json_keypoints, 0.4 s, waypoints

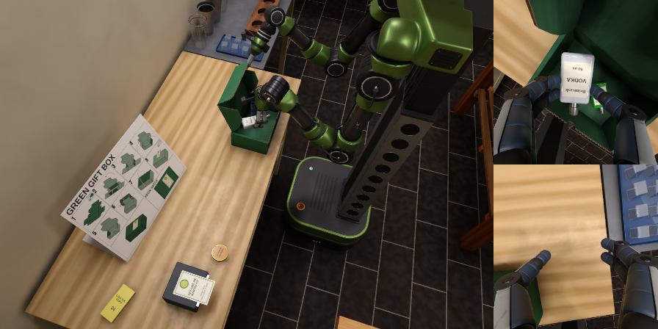R 570 -114 992, 35 -7 -93, -3 -100 6, 75, tips 0 -47 145, 12 45 147, -12 46 147. L 449 184 979, 15 15 -98, 56 -83 -4, 41, tips 0 29 145, 12 -29 147, -12 -29 147. Base. Camera 228 1054 2089, 14 -50 -85, -95 -31 3
{"right": {"points": [527.2, -105.8, 1103.6, 571.4, -66.3, 988.8, 568.2, -161.5, 994.5], "thumb": [0.0, -47.1, 145.5], "index": [11.5, 45.1, 146.6], "middle": [-11.5, 45.8, 146.5]}, "left": {"points": [430.6, 166.6, 1096.5, 465.5, 159.0, 978.0, 431.8, 209.3, 980.4], "thumb": [0.0, 28.7, 145.0], "index": [11.5, -29.1, 146.7], "middle": [-11.5, -28.8, 146.7]}, "base": [0.0, 0.0, 0.000]}

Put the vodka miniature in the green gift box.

{"right": {"points": [527.0, -105.8, 1103.7, 571.1, -66.4, 988.9, 567.8, -161.6, 994.6], "thumb": [0.0, -47.3, 145.5], "index": [11.5, 45.5, 146.6], "middle": [-11.5, 45.5, 146.5]}, "left": {"points": [434.5, 168.4, 1036.4, 467.8, 162.2, 919.0, 443.9, 201.6, 919.3], "thumb": [0.0, 13.2, 141.2], "index": [11.5, -16.0, 143.8], "middle": [-11.5, -15.8, 143.9]}}
